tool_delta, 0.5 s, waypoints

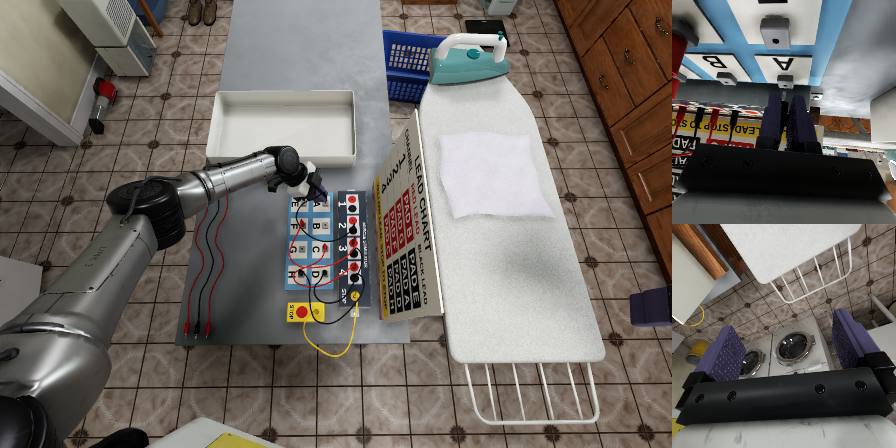R 417 373 19, 0 100 0, 96 0 -30, 94. L -47 788 393, 53 83 -14, 25 1 97, 11. Head 17 69. Camera 850, 0 93 36, 100 0 0

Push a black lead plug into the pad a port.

R500500500 L505500506500500500489 E501500
